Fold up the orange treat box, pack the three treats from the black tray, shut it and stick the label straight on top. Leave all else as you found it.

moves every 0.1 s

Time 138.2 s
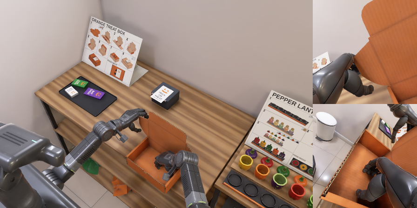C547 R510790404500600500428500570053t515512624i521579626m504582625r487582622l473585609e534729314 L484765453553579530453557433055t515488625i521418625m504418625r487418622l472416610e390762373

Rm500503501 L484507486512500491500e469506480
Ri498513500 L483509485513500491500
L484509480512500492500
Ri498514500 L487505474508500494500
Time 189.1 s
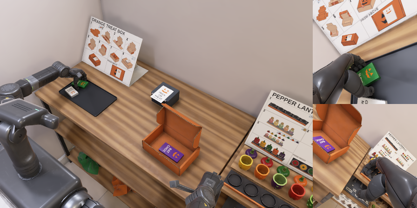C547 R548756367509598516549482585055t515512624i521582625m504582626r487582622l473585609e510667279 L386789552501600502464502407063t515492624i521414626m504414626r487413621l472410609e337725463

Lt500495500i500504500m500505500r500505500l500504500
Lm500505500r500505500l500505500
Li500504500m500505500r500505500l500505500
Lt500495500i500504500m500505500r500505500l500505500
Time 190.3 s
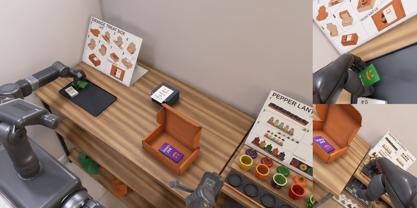C547 R548756367509598516549482585055t515512624i521582625m504582626r487582622l473585609e510667279 L387789552501600502464502407049t515489624i521426625m504426625r487426622l472429609e337725463

Lt501480498i500509499r500502500
Lt501480498i500510499m500506499r500503499l500501500
Li500510498
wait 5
L500496500
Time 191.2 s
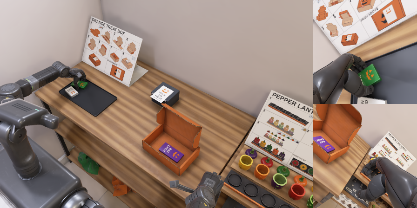C547 R548756366509598516549482585055t515512624i521582625m504582626r487582622l473585609e510667279 L386789552500600502464502407047t515489624i521427625m504426625r487426621l473430609e337725463

L500489500
L500472500
L500460499
L500469499
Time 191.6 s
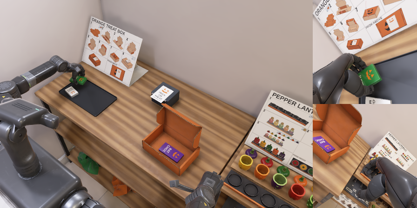C547 R548756367509598515549482585055t515512624i521582625m504582626r487582622l473585609e510667279 L387778552501600502464502407047t515488625i521426625m504426626r487426621l473430609e335722463

L499488499
hold
hold
L517496481500502500500e492495497
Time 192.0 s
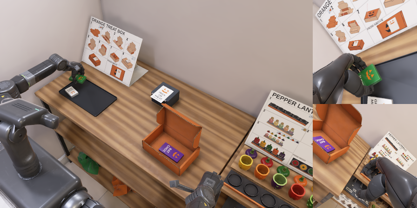C547 R548756367509598515549482585055t515512624i521582625m504582626r487582622l473585609e510667279 L387777552501600502464502407047t515488625i521426625m504426626r487426621l472430609e334721463

L534492462500503500500e487493495
L540491453500504500500e489493496
L540491453500504500500e495497498
L539491454499504500500e500499500
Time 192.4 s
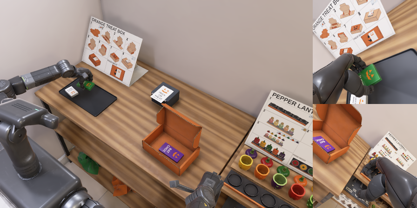C547 R548756367509598516549482585055t515512624i521582625m504582626r487582622l473585609e510667279 L404773532501600503458503409047t515488625i521426625m504426626r487426621l472430609e330719462

L540492454499505500500e506500503
L540492455499505500500e509500504
L541492454499505500500e512500505
L540492455500504500500t499480497r501502500
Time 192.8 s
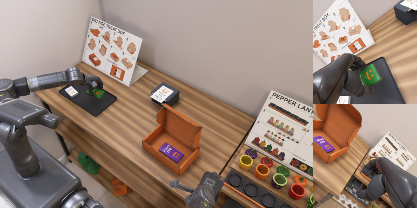C547 R548756367509598515549482585055t515512624i521582625m504582626r487582622l473585609e510667279 L421770513501600502452502412047t515488625i521426625m504426626r487426621l472430609e333719463

L540492454500504501500
L540491454499505501500
L540491455499505500500
L539492456499504500500e532499508
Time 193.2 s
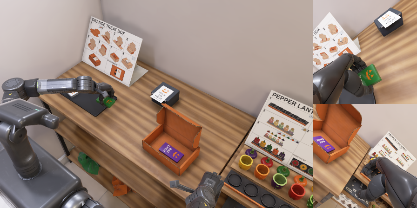C547 R549756367509598515549482585055t515512624i521582625m504582626r487582622l473585609e510667279 L439767494500600502447502415047t514488624i521426625m504426626r488426622l473430609e344720466

L540492454499504500500e536498507
L539492455500505500500e539499505
L540492454500505500500e543501503
L539492454499504500500e546500501
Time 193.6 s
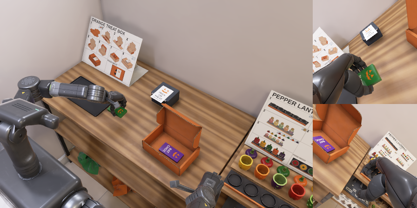C547 R549756367509598515549482585055t515512624i521582625m504582626r487582622l473585609e510667279 L456764474500600501441501419047t514488624i521426625m504426626r488426622l472430609e360720469

L540491454499504500500e548499499
L539492456500505500500t501481497m500506498e548498496
L539493456500505500500e549499492
L540494457500504500500e551498488
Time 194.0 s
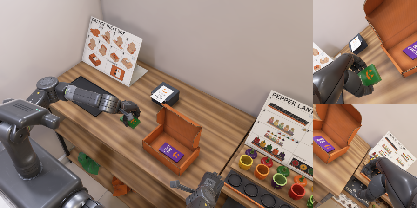C547 R549756367509598516549482585055t515512624i521582625m504582626r487582622l473585609e509667280 L474761455500600501436501423047t514488624i521427625m504426625r488426622l473430609e381719467

L541496458499504500500e551499484
L543498458e552499479
L544498461500502499500e551499475
L548500465e552499470
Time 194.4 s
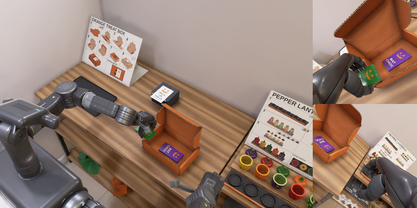C547 R549756366509598515549482585055t515512624i521582625m504582626r487582622l473585609e510667279 L493761437500600500433500426047t515488624i521427625m504426625r488426622l473430609e404719458

L550502471e550499466
L553503476e549490462
L552507483e543490461
L539520495e530502469
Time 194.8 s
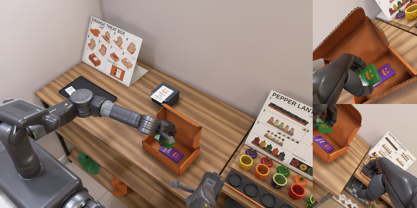C547 R549756366509598515549482585055t515512624i521582625m504582626r487582622l473585609e510667279 L516764428499600500433500426047t515488624i521427625m504426625r488426622l473430609e424716443

L522537505e515521480
L509547509
R498498501 L502546506500500499500
L499532503
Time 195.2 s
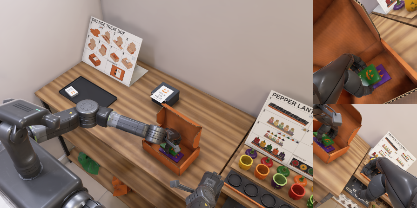C547 R549756367509598515549482585055t515512624i521582625m504582626r487582622l473585609e510667279 L520783431499600500433500426047t515488624i521427625m504426625r488426622l473430609e427726437

L499516501
L499508500
L498506500t502480498i499509499r499502500
L498503500
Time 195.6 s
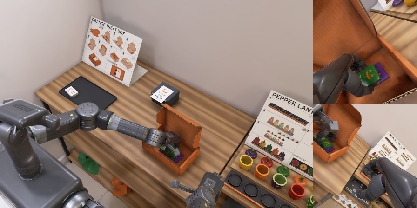C547 R549756366509598516549482585055t515512624i521582625m504582626r487582622l473585609e510667279 L520787431500600500433500426047t515488624i521426626m504426625r487426622l473430609e427729436

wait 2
Lt500490499i500505499m500503499
Lt500501500i500501500m500501500r501500500
Li500499500m500499500r500499500l500499500
Lt500501500i500498500m500498500r500498500l500498500
Lt500501500i500497500m500497500r500497500l500497500
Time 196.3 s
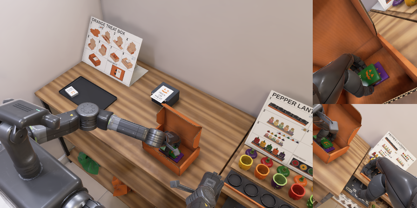C547 R549756367508598516549482585055t515512624i521582625m504582626r487582622l473585609e510667279 L520787431500600500433500426051t515490624i521424626m504424625r487425622l473429609e427729436

Lt500502500i500497500m500497500r500497500l500496500
Lt500507500i500490500m500490500r500489500l500488500
Lt500507500i500488500m500489500r500488500l500483500
Lt500503500m500491500
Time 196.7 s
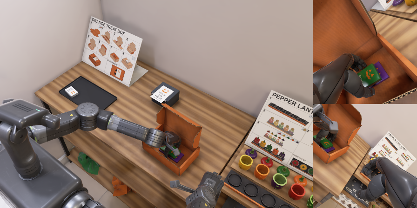C547 R549756367509598516549482585055t515512624i521582625m504582626r487582622l473585609e510667279 L520787431500600500433500425068t515497625i521413626m504414625r487413622l472413610e427729436

L499499500l501495500
L499490500l500498499
L499474500t500499500
L499461500i500501500
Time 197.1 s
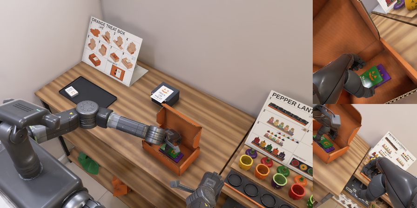C547 R549756367508598516549482585055t515512624i521582625m504582626r487582622l473585609e510667279 L520780431500600500433500426069t515496625i521411626m504412625r487411622l473410608e427727437

L499458500l500499500e503477504
L487461494e496477511
L467467485
L451474486
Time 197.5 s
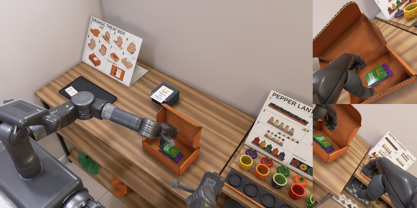C547 R549756366508598516549482585055t515512624i521582625m504582626r487582622l473585609e510667279 L511765427500600500433501426069t515495625i521412626m504412625r487411622l473409609e424719442

L443479496
L443485513
L447493528e455496533
L449497536
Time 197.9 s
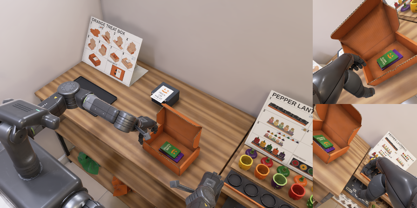C547 R549756367508598516549482585055t515512624i521582625m504582626r487582622l473585609e510667279 L489760434501600501433501426069t515495625i521412626m504412625r487411622l473409609e407717457

L449499539
L450500540
L451502541500501501500e440500519
L452504541e440498514
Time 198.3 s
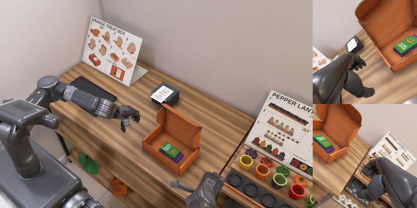C547 R549756367509598516549482585055t515512624i521582625m504582626r487582622l473585609e510667279 L468761451500600501433501426069t515495625i521412626m504412625r487411622l473409609e383718467

L452506542500501500500e437499509
L454507542500501500500
L454506542500501500500
L454507542500501500500
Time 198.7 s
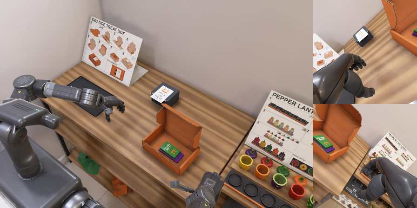C547 R549756366509598516549482585055t515512624i521582625m504582626r487582622l473585609e509667280 L448764469500600501432501427069t515495625i521412626m504412625r487411622l473409609e356718469

L454506542
L454507542501501500500e448496487
L453507543e452493485
L454507543500501500500
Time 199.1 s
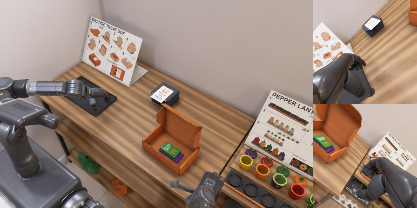C547 R549756366509598516549482585055t515512624i521582625m504582626r487582622l473585609e510667279 L428767487501600501430501428069t515495625i521412626m504412625r487411622l473409609e334717463

L454507543500501499500
L455506542500501499500
L455506542500501500500
L454507543501501500500
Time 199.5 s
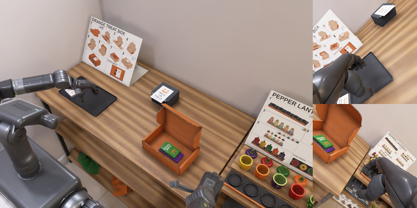C547 R548756367509598516549482585055t515512624i521582625m504582626r487582622l473585609e510667279 L409770505501600501429502430069t515495625i521412626m504412625r487411622l473409609e320716457

L454508542501501500500
L454507542501501500500
L456506542500502500500
L454506543
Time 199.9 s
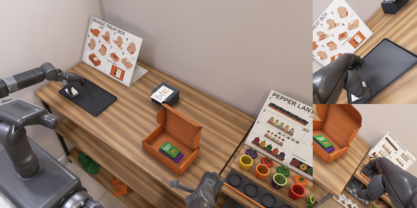C547 R548756367509598516549482585055t515512624i521582625m504582626r487582622l473585609e510667279 L389773524502600501428502431069t515495625i521412626m504412625r487411622l473409609e315715453

L455507543501501500500e502500501
L466505532
L483501516
hold
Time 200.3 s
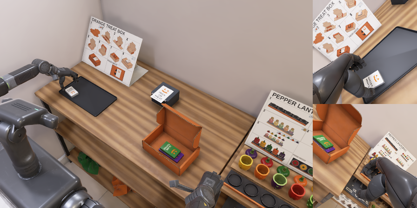C547 R548756367509598515549482585055t515512624i521582625m504582626r487582622l473585609e510667279 L377775535502600502427503431069t515495625i521412626m504412625r487411622l473409609e316716454

L501499499
hold
hold
L500510499t500498500i500501500m500503500r500502500l500503501
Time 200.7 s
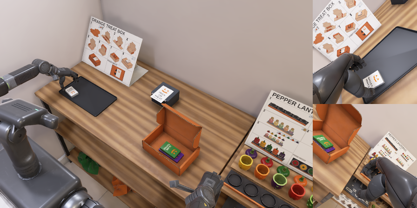C547 R548756367509598516549482585055t515512624i521582625m504582626r487582622l473585609e510667279 L377776534502600502427503431069t515495625i521412626m504412625r487411622l473409609e316716454

L500520499t500495500i500503500m500505500r500505500l500505501
L501524500m500505500
L501522500t500496500i500503500m500504500r500505500l500503500
L500518500t500496500i500503500l500502499
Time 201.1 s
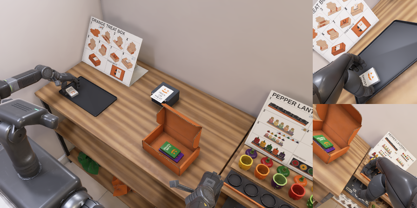C547 R548756367509598515549482585055t515512624i521582625m504582626r487582622l473585609e510667279 L377786534502600502427503431059t515490625i521415626m504417625r487417622l473415610e318719455

L500511500i500503500
L500508499t500497500i500501500m500501500
L501508499t500492499i500503499m500503499
Lt500499500i500501500m500501500
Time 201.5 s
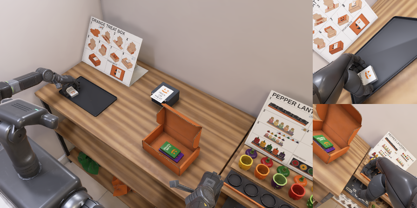C547 R548756367509598516549482585055t515512624i521582625m504582626r487582622l473585609e510667279 L377789534502600502427503431052t515486624i521419625m504420625r487418622l473416609e318720455

L500502500t500501500
Lt500503500m500499500
Lm500499500
Lt500498500i500502500m500503500r500503500l500504500
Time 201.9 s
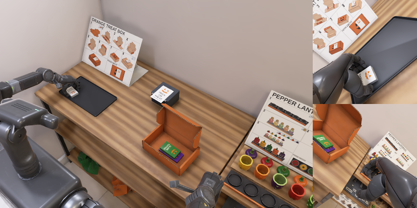C547 R548756366509598516549482585055t515512624i521582625m504582626r487582622l473585609e510667279 L378789534502600502427503431054t515487624i521418626m504419625r487418622l473416609e319720455

Lt500495500i500504499m500505500r500505500l500506500
Li500505499r500505500l500507500
Li500505500m500505500r500505500l500507500
Lt500496500i500504500m500505500r500505500l500506500
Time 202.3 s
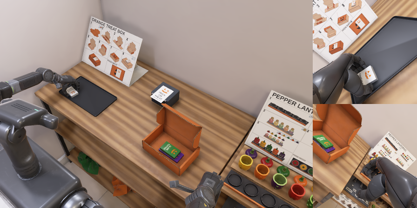C547 R548756366509598516549482585055t515512624i521582625m504582626r487582622l473585609e510667279 L377789534502600502427503431046t515485624i521424625m504425625r487424622l473425609e319720455

Lt500496500i500504500m500505500r500505500l500506500
Lt500500501i500505500m501500500r500506500l500505500
Lm500499500r500501500l500505500
Lt500498500i500499500m500501500r500501500l500501500
Lt500490499i500501500m500503500r500502499
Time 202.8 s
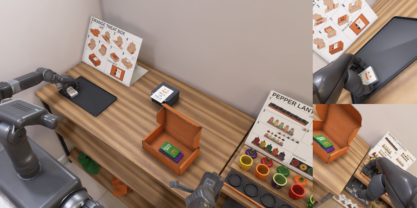C547 R548756366509598516549482585055t515512624i521582625m504582626r487582622l473585609e510667279 L378789534502600502427503431044t515486625i521427625m504426625r487427622l473431609e319720455

Lt501484497i500505499m500505499
Lt501480496i500508498m500505498r500503499
hold
Lt500481497i500510499m500507499l499501500
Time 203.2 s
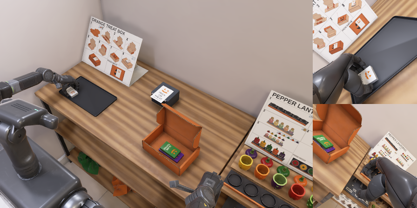C547 R548756366509598516549482585055t515512624i521582625m504582626r487582622l473585609e510667279 L377789534502600502427503431041t516483624i521427625m504427625r487428622l473430609e319720455

Li500510499
hold
Li500509498
hold
L500501499
L500497499
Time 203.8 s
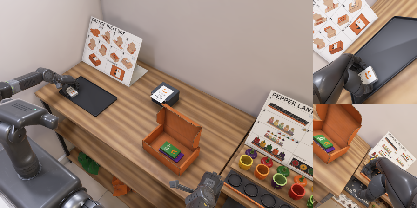C547 R548756366509598516549482585055t515512624i521582625m504582626r487582622l473585609e510667279 L377789534502600502427503431041t515484624i521428625m504428626r487428622l472431609e319720455

L500490500
L500472500
L500460499
L500470499
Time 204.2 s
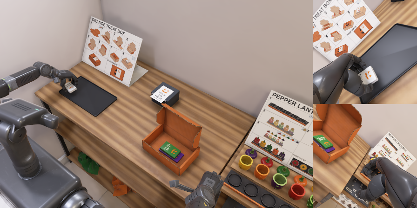C547 R548756367509598516549482585055t515512624i521582625m504582626r487582622l473585609e510667279 L377778534502600503427503431041t515484624i521428625m504428626r487428622l472431609e316717454

L501488499
hold
L500499501
L503499498
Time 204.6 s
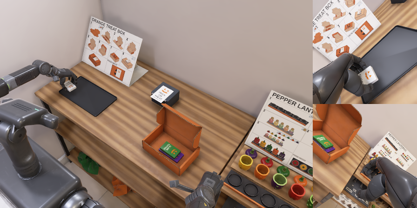C547 R548756367509598515549482585055t515512624i521582625m504582626r487582622l473585609e510667279 L377777534502600502427503431041t515484624i521428625m504428626r487428622l472431609e316717454

L520496483
L539493467e497495498
L548491459500499500500e500493501
L548491459
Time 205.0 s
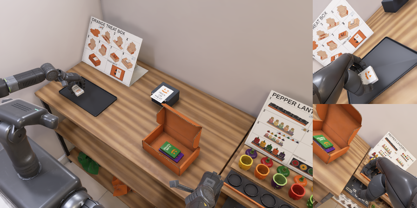C547 R548756366509598515549482585055t515512624i521582625m504582626r487582622l473585609e510667279 L393774521502600502428503431041t515484624i521428625m504428626r487428622l472431609e316715454

L548491459499499500500
L549490459499499500500
L549491459499498500500
L548491460
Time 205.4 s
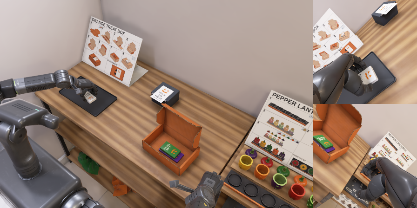C547 R548756367509598515549482585055t515512624i521582625m504582626r487582622l473585609e509667280 L414771504501600502429502429041t515484624i521428625m504428626r487428622l472431609e321716457

L549491459499499500500
L549492459
L548492460500499500500e540501516
L547491460500499500500e544499515
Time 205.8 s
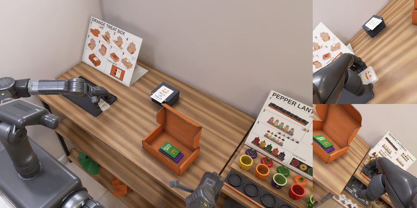C547 R548756367509598515549482585055t515512624i521582625m504582626r487582622l473585609e509667280 L435767486501600502430502428041t515484624i521428625m504428626r487428622l472431609e335717464

L547491459499499501500e549499514
L548492459499499501500
L548491460500499500500
L548491459500499500500
